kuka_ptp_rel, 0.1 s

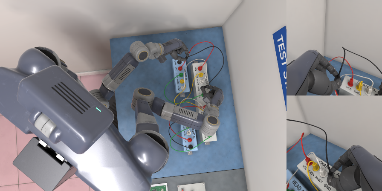R joints -36 36 100 106 15 -92 -26, 457 -289 924, 25 59 -77, 90 -44 -4, 2, tips 15 34 124, 16 57 126, 6 44 65, -10 42 58, -22 41 52. L joints -82 28 67 98 9 -54 13, 495 -119 993, 11 -71 -69, -98 1 -18, 0, tips 16 -37 124, 16 -59 126, 7 -44 65, -10 -42 57, -22 -41 52. Torso joints 645. Base. Camera 148 -143 2012, 9 7 -99, 61 -79 0

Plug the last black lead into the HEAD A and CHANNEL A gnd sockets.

R: GRIP(0.0)
L: GRIP(0.0)
